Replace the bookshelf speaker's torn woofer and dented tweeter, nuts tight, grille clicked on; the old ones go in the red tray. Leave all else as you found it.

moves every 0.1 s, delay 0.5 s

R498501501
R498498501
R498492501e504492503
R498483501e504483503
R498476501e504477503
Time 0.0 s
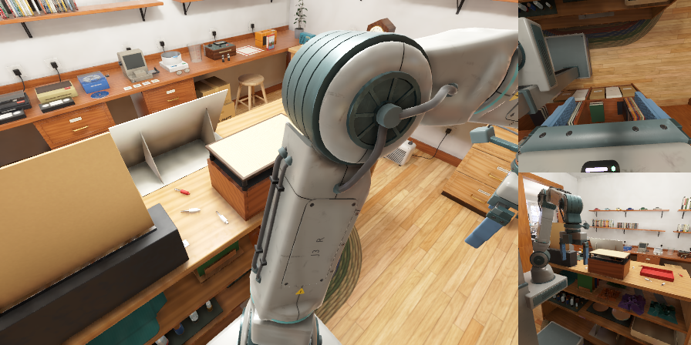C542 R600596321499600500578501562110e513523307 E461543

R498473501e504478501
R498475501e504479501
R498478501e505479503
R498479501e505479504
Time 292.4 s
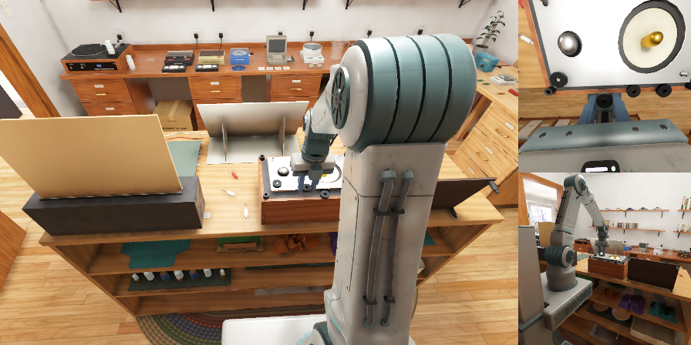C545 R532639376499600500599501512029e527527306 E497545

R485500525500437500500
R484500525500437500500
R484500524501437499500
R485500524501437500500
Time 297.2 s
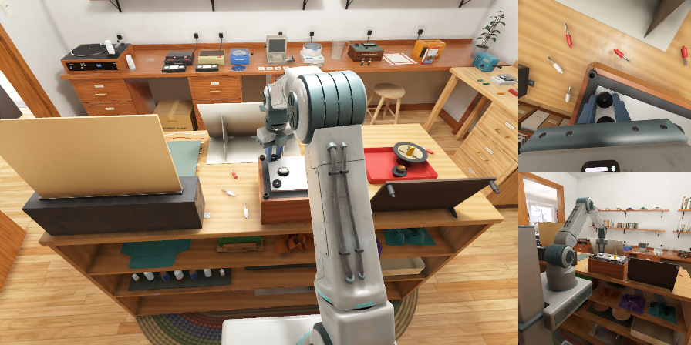C545 R509643414500600500592500539029e521547335 E497545

R501503501500564502500
R501503501500564501500
R501503501500564501500
R501503500500564501500
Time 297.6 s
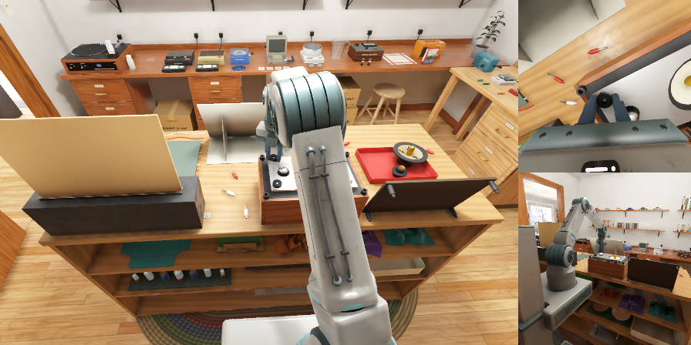C545 R509643414500600500589500455029e514547334 E497545

R501503500500564501500e479509499
R501503500500564500500
R501503500499564500500
R501503500499564501500
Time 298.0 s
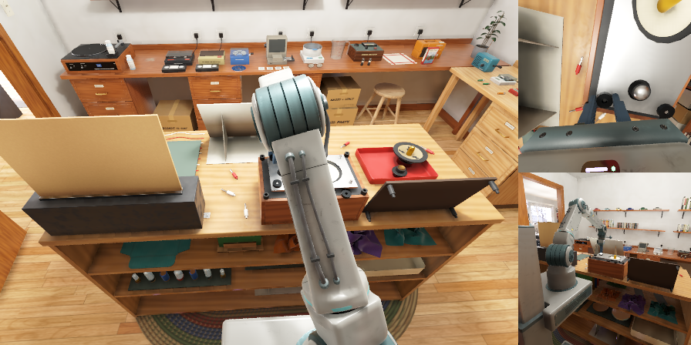C545 R509643414500600500523500403029e507549334 E497545

R501503500499564501500
R501503499500560501500
R501503499500539500500
R501503499499517500500
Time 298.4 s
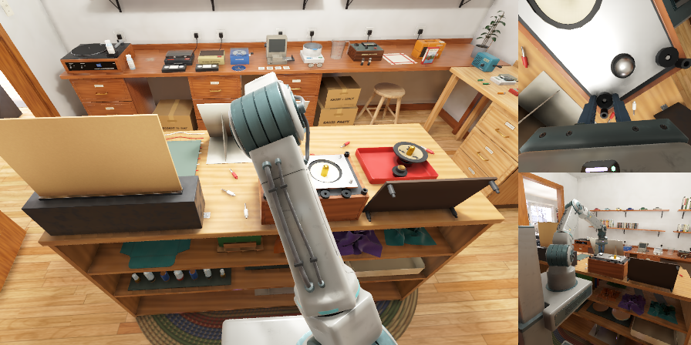C545 R509643414500600500441500419029e500552333 E497545

hold
hold
R501503499500500500515
hold
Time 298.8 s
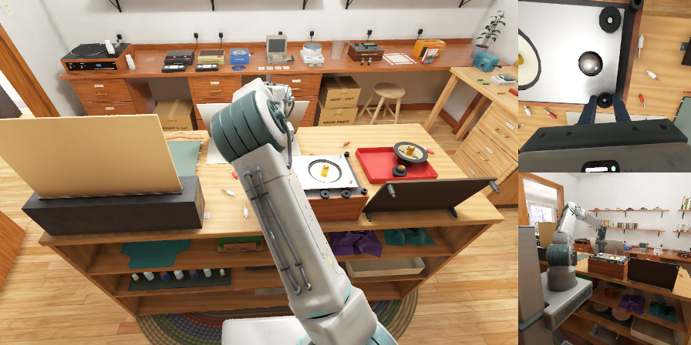C545 R509643414500600501401500489029e493555332 E497545

hold
hold
R500500500499497500500
R500500500500477500500
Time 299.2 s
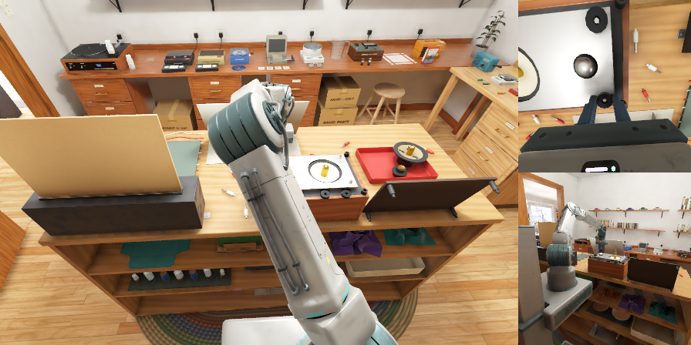C545 R509643414500600500400500495029e492556332 E497545

R500500501500454500500
R501499500500440500500
R501499500500437499500
R500500500500437500500
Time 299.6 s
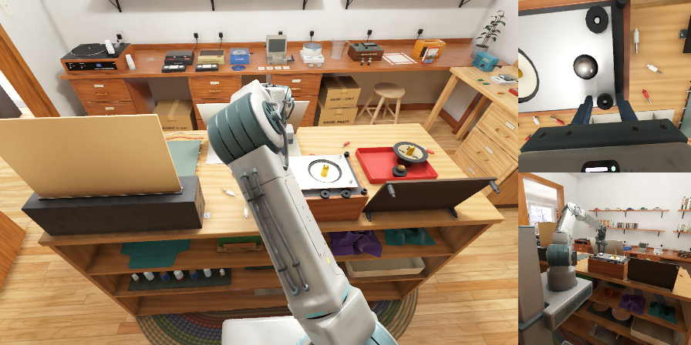C545 R509644413500600500400500495044e492556332 E497545

R500500500500437500500
R501499501501437500500
R500499500501437500500
R500499500500437499500e514495501
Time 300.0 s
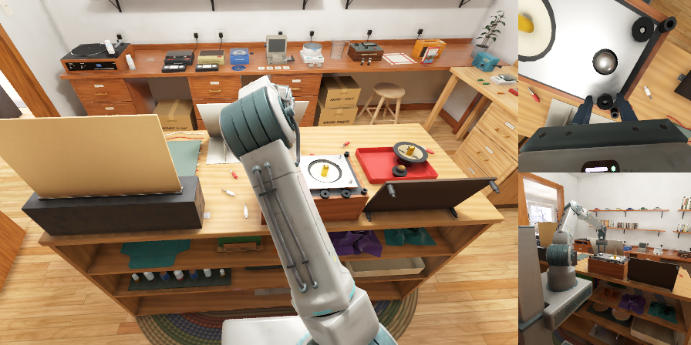C545 R509644414499600500422499438044e496554333 E497545

R500500500500437499500
R500500501500437499500
R500500500500437500500
R500500500500437500500
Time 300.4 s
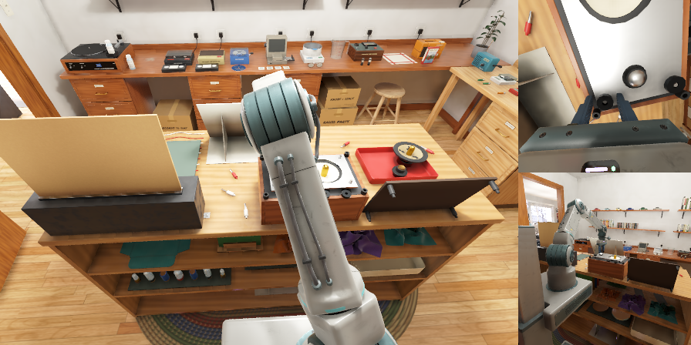C545 R509644414499600500497500400044e504550333 E497545

R500500500500437500500
R500499500501437500500
R501499500501438500500
R501499500501438499500
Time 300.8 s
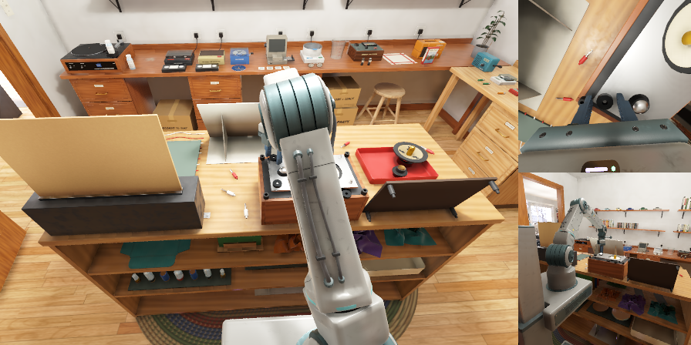C545 R509644414500600500575500433044e510548334 E497545

R500500500500437499500
R499500500500437499500
R500500500500437499500
R501500500501437500500
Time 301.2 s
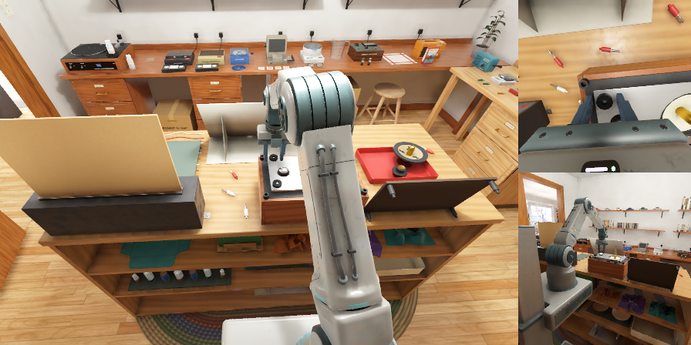C545 R509644414499600500599501514044e517547335 E497545

R501500500501437500500
R500500500501437500500
R500500500500437499500
R500500500500438499500e513503503
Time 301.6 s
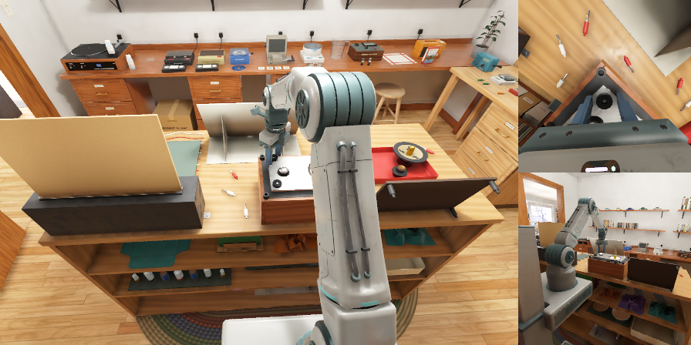C545 R509644414500600500554500584044e524547336 E497545

R500500500501438499500
R500500500501437500500
R500500500500437500500
R501500500500437500500
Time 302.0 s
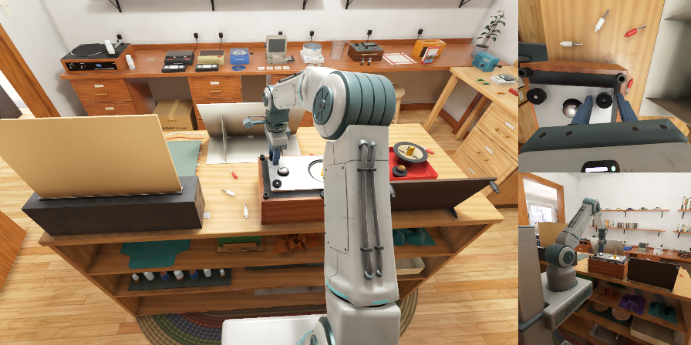C545 R509644414499600500470500595044e531548337 E497545

R500500500501441500500
R500499500501461500500
hold
hold
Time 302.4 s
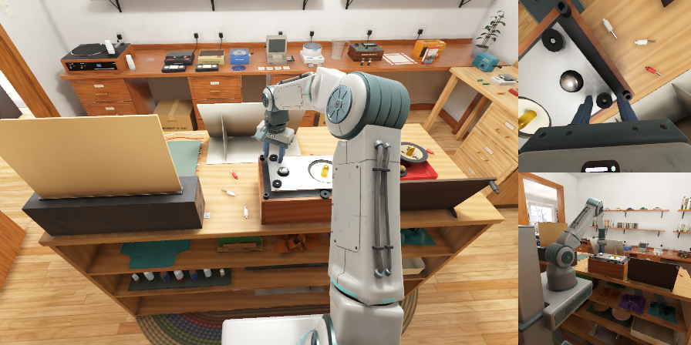C545 R510644414499600500408499539044e537549338 E497545

R499500500500500500500
hold
R500500500500500500460
R500500500500500500460
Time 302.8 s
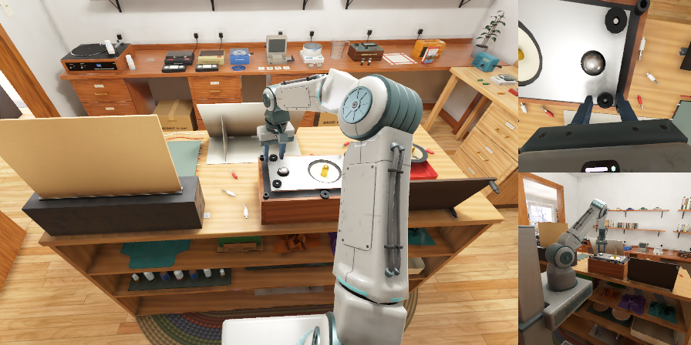C545 R510643414499600500404499474044e544552339 E497545

R500500500500500500460
R501500500500500500490
R501500500500513500490
R501500500499536500490
R501500500499555500500
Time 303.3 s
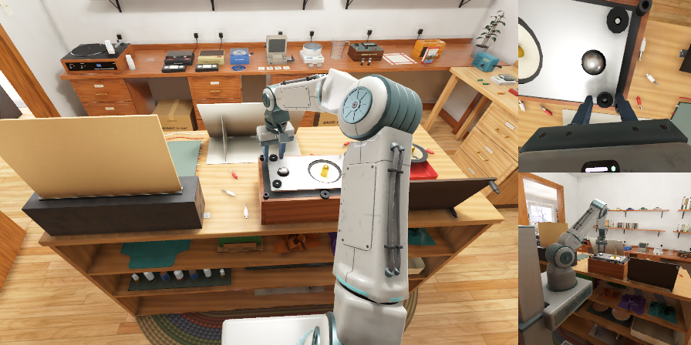C545 R510644414499600500404499473042e544552339 E497545

R500501500499562501500
R500501500500563501500
R500500500500563501500
R500500500499563501500
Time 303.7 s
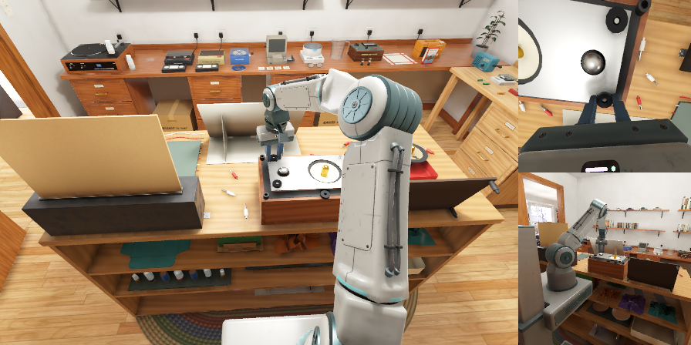C545 R510644414499600500402499478028e543552339 E497545

R500500500499563501500
R500500500500563501500
R500500500500563500500
R500500500500563501500
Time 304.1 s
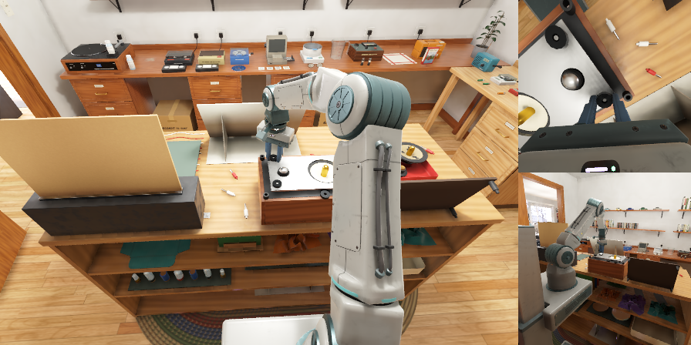C545 R510644414500600500416500554028e537549338 E497545

R500500501500563501500
R500500501499563501500
R500500501499563500500
R500500501499563500500
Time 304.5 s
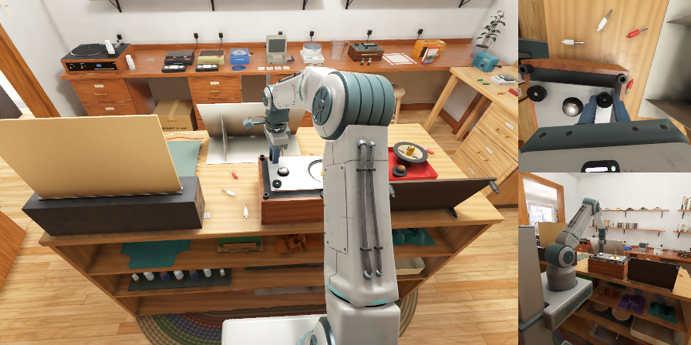C545 R510644414499600500487500599028e530548337 E497545

R500501501500563501500
R500501501500563501500
R500501501500563501500
R501501501500563501500
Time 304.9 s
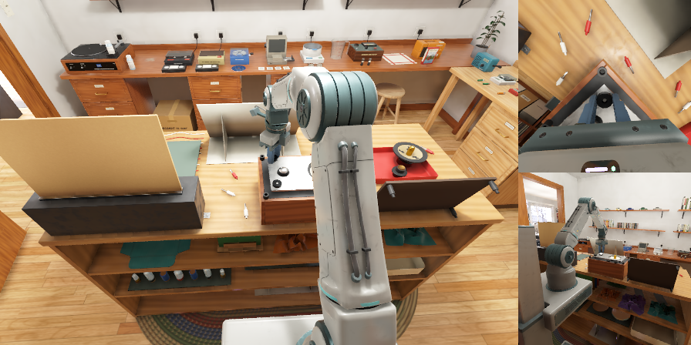C545 R510644414499600500568500574028e524547335 E497545

R501501501500563501500
R501501501500563501500e481505499
R501501501500563501500
R501501501500563501500
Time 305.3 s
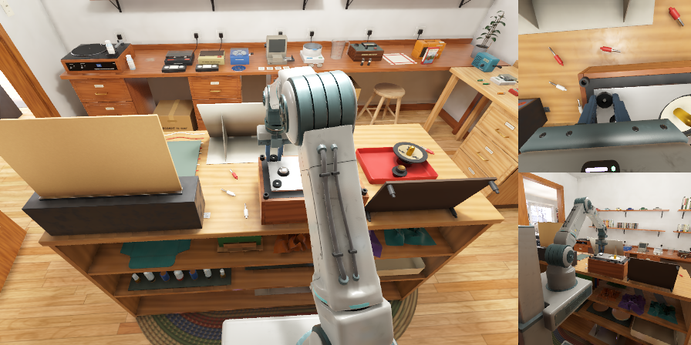C545 R509644414500600500600500496028e517547334 E497545

R502501501500563501500
R502501500500563501500
R502501500500563501500
R502501500500563500500
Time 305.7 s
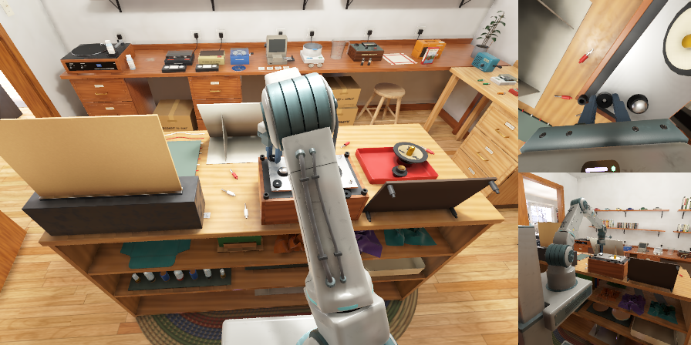C545 R509644413500600500562500421028e510548334 E497545

R502501500500563500500
R502501499500563500500
R502501499499563500500
R501501499499550500500
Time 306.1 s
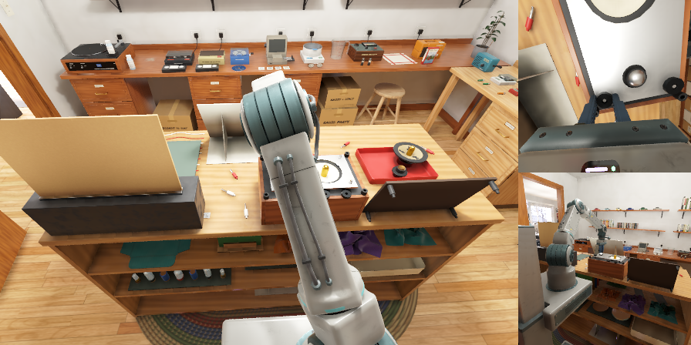C545 R509644414499600500480499402028e503551333 E497545

R501501499499527500500e490507500
hold
hold
hold
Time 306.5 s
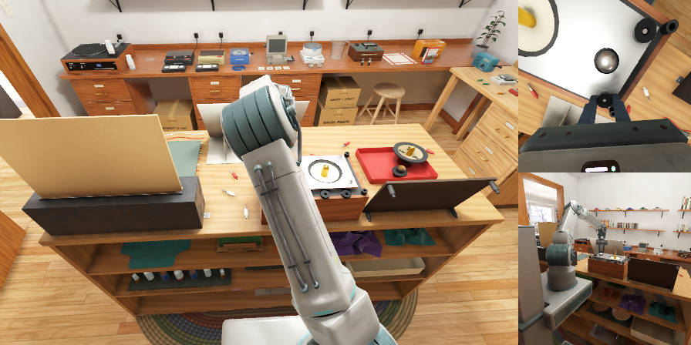C545 R509644414499600500412500452028e496554333 E497545

R501500499500500500514
hold
hold
hold
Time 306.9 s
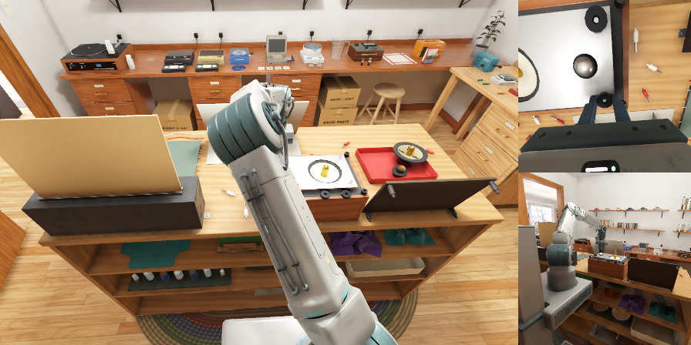C545 R509644414500600500400500496028e492556332 E497545

R500501500499487500500
R500500500500464500500
R501500500500445500500
R501499500500438500500
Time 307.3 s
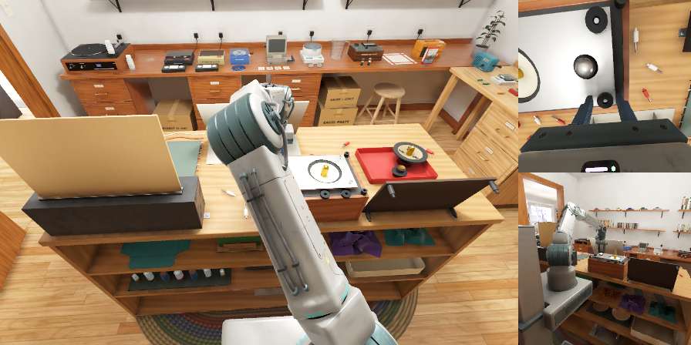C545 R509644414500600501400500496042e491556332 E497545

R500500500500437500500
R499500500500437499500
R500500500501437499500
R500499500500437500500
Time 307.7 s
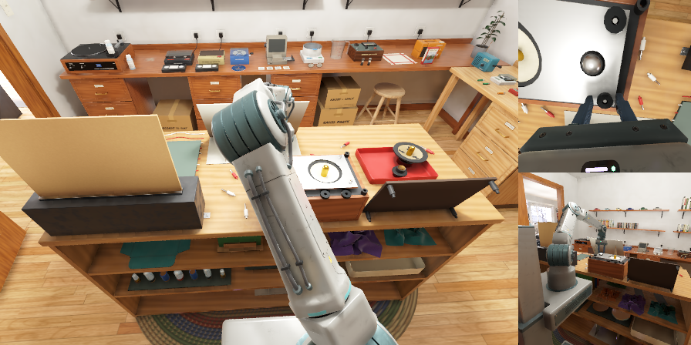C545 R509644414499600500406500466042e493555333 E497545

R501499500500437500500
R501500501500437500500
R500500500500437499500
R500500500500437499500e514497501
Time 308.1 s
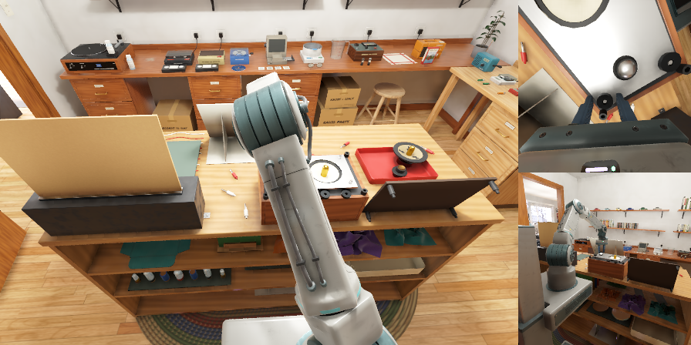C545 R509644414500600500465500406042e501551333 E497545

R499500500500437500500
R500500500500437500500
R500499501501437500500
R501499500501437500500
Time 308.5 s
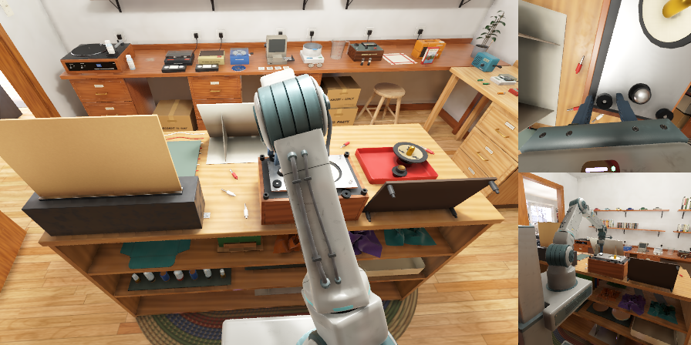C545 R510644414499600500549500413042e508549334 E497545

R500500500500437499500
R500500500500438499500
R500500500500438499500
R500500500501437500500
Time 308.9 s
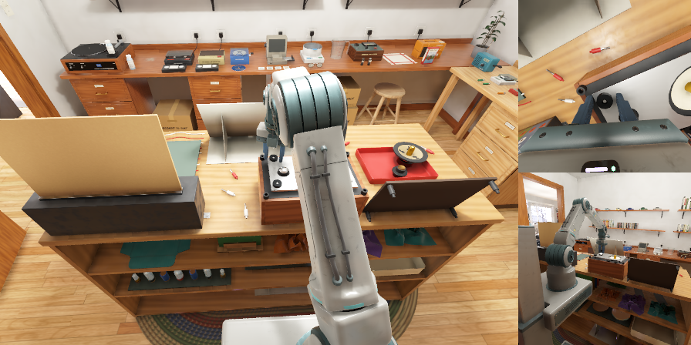C545 R509644414499600500598500481042e514548334 E497545

R500500500501437500500
R500500500500437500500
R500500500500437499500
R500500500501437499500
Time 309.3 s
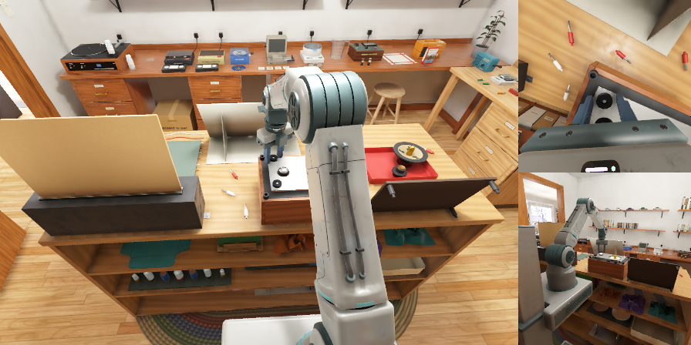C545 R509644414500600500578500563042e521547335 E497545

R500500500501437500500
R500500500500437500500
R501500500500437500500e514504503
R500500500501438500500
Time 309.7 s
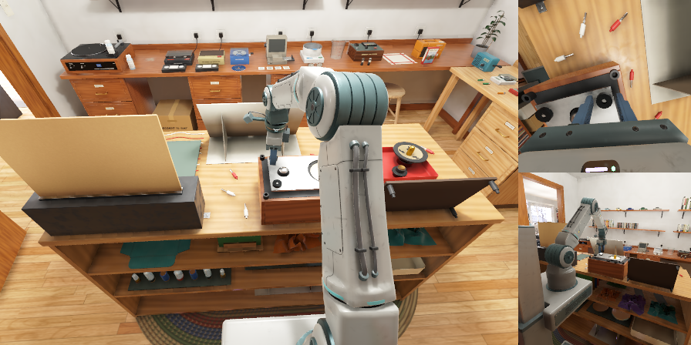C545 R509644414499600500502500600042e529547336 E497545

R500500500501438500500
R500500500501437499500
R501500500501450499500
R500499500500473500500
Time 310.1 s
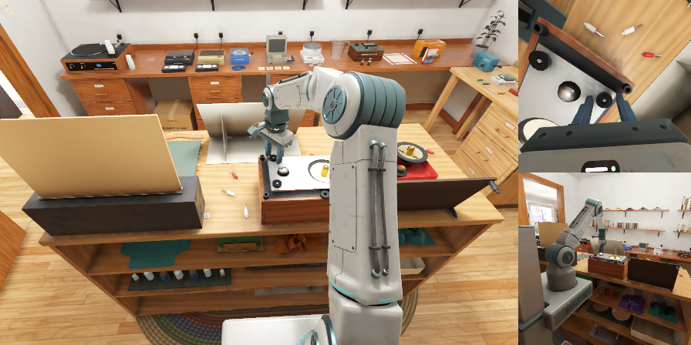C545 R509644414499600500425500566042e535549338 E497545

hold
hold
R500501500
hold
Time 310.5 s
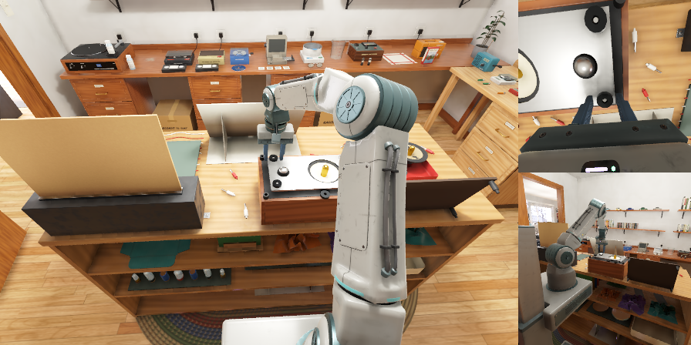C545 R510644414500600500401500486042e541551339 E497545

hold
R500500500500500500460
R500500500500500500460
R500500500500500500466
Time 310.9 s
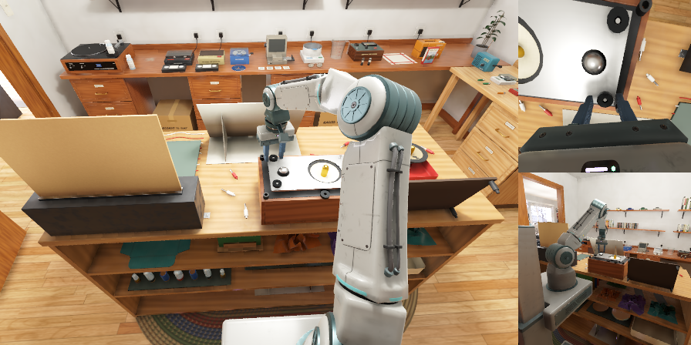C545 R510643414499600500404499473042e543552339 E497545

hold
R500500500500513500500
R500500500500536500500
R500500500500555500500
R500500500499563500500
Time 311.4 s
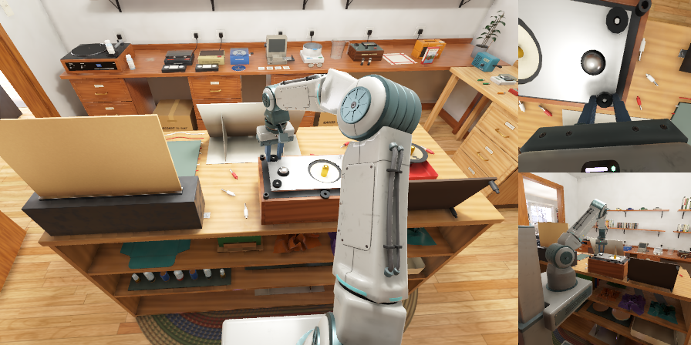C545 R510644414499600500404499473029e543552339 E497545

R500500500499564501500
R500500500499564501500
R500500500500564501500
R500500500500564501500
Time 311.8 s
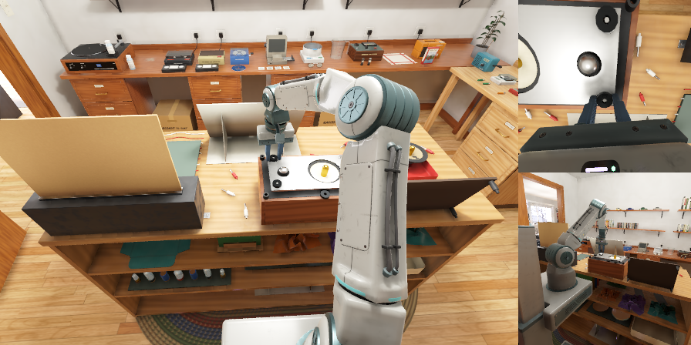C545 R509644414499600500400499494029e542551339 E497545

R500500500500564501500
R500500500500564501500
R500500501499564501500
R500500501499563501500
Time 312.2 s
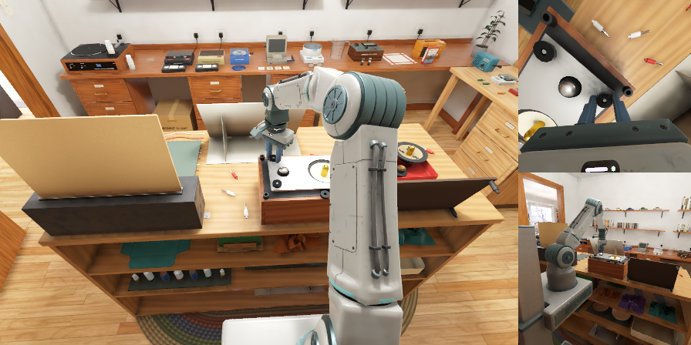C545 R510644414499600500431500572029e535549338 E497545

R500500501499563501500
R500500501499564501500
R500500501499564501500
R500500501499564501500
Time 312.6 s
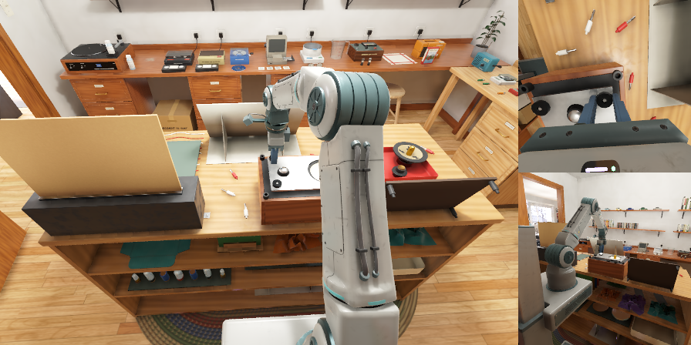C545 R510644414499600500512500599029e528547336 E497545

R500500501499564501500
R500500501500564501500
R500500501500564501500
R501500501500564501500
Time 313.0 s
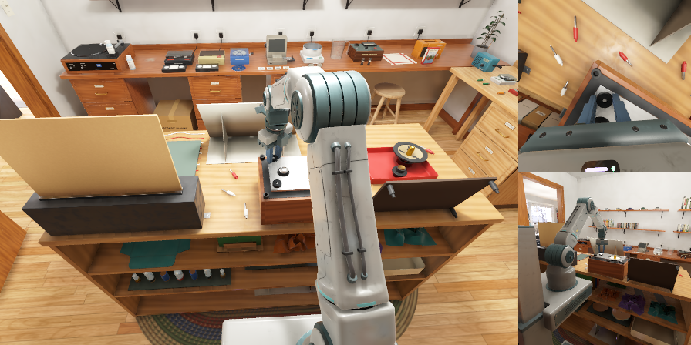C545 R510644414500600500584500555029e521547335 E497545

R501500501500564501500
R501500501500564501500
R501500501500564501500
R501500501500564501500
